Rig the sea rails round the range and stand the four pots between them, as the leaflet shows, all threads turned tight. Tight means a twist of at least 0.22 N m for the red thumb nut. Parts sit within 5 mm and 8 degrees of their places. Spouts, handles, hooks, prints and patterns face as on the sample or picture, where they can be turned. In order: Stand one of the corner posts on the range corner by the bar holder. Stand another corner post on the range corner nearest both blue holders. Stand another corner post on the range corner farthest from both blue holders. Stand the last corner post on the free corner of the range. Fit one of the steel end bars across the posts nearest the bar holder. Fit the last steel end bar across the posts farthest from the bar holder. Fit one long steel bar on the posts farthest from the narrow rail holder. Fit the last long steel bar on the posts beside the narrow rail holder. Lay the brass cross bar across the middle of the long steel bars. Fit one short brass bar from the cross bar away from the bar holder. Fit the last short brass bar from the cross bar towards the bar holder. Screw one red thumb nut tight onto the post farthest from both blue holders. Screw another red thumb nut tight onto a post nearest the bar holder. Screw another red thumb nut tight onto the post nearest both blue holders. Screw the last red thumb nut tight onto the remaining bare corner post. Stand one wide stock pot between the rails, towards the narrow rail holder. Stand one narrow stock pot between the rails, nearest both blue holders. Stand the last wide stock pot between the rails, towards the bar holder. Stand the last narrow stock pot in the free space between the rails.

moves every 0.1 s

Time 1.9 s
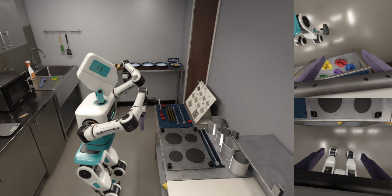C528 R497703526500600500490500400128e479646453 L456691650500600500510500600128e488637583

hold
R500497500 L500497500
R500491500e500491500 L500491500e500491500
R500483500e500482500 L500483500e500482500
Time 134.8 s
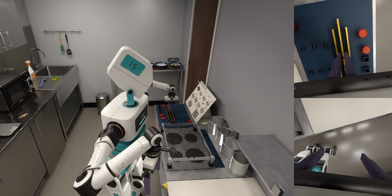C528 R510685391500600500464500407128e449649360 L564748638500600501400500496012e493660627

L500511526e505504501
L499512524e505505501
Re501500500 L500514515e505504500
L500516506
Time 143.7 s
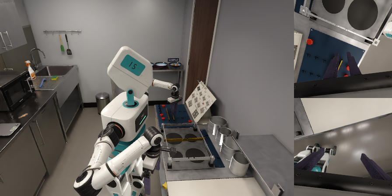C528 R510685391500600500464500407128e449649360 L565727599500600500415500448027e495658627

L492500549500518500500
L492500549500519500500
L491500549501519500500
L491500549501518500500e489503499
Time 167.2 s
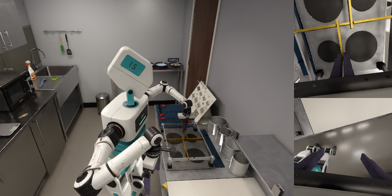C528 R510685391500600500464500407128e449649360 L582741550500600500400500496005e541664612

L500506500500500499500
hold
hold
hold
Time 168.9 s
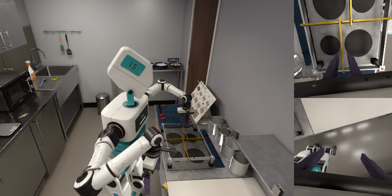C528 R510686391500600500464500407128e449649360 L581730554500600500401500488028e536661616

L489494547500490500500
L488499550500490501500
L488500551500490501500
L488500552501490500500e459498513
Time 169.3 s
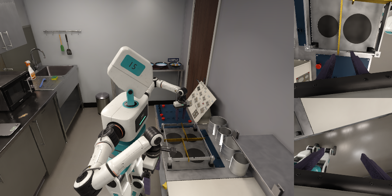C528 R510685391500600500464500407128e449649360 L576727575500600500404500472051e517658624

L488500552501490500500
L489500551500490500500
L489500551500490500500
L488500552501491500500
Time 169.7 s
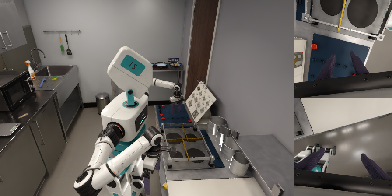C528 R510685391500600500464500407128e449649360 L570727600500600500410500456051e500657627

L488500552501491500500e474501501
L488500551501490500500
L488500551500490501500
L488500551500490501500
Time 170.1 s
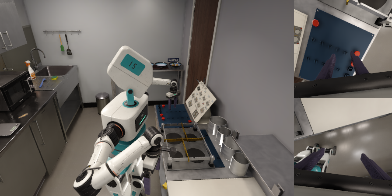C528 R510685391500600500464500407128e449649360 L564727624500600499418499443051e490657627

L489500551501490500500e489501499
L489500551501490500500e493501499
L488500552501490500500e498502500
L489500552501491500500
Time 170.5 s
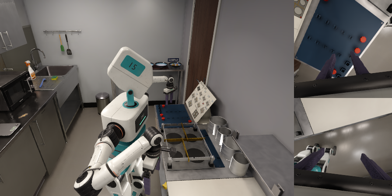C528 R510685391500600500464500407128e449649360 L559727647500600499428499431051e487657626

L489500551501491500500
L489500551501490500500
L488500551501490500500
L490504547501491500500
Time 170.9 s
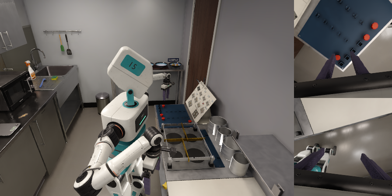C528 R510685391500600500464500407128e449649360 L553727669500600499439499421051e492657627

L492511539501492500500
L495519527501495500500e518510500
L498527513
L500531504
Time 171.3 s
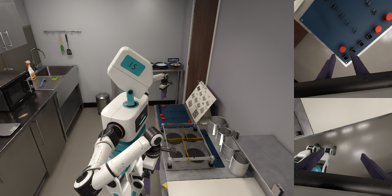C528 R510686391500600500464500407128e449649360 L550733681500600499445499416051e500660627

L501532502
L501528500501500500500
L501522500
L500514500
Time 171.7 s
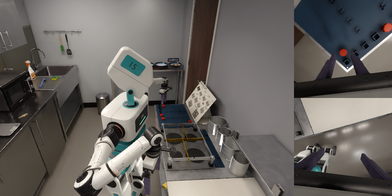C528 R510685391500600500464500407128e449649360 L551747682500600500445500416051e503663627

hold
hold
hold
hold
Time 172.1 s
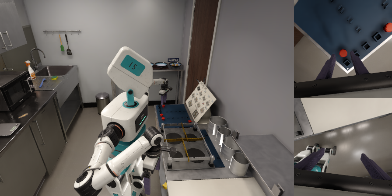C528 R510685391500600500464500407128e449649360 L551749682500600500445500416051e503664627

L499505500
L499511499
L500514499
L501515500
